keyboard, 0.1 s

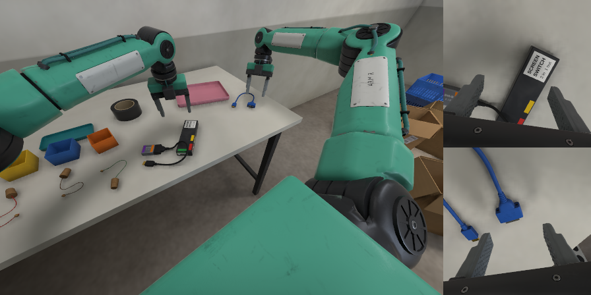R 159 350 681, -11 93 -35, 91 -5 -41, 66. L -166 314 476, 0 99 11, 97 -2 24, 84. Camera 421, 0 73 68, 100 0 0

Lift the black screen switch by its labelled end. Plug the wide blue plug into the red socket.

R> a1 f4 w5 q2 j1 L> d8 f10 w2 e3
